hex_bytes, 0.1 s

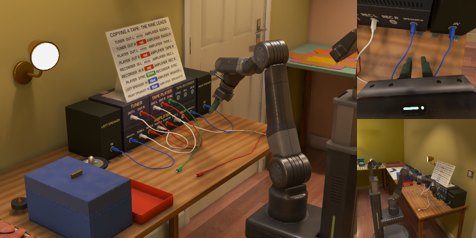R 151 859 2395, -43 88 21, 44 0 90, 21. Base. Camera 1738, 0 35 94, 100 1 0

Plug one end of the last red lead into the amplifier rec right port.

7956E57DD858804752CE5800800800
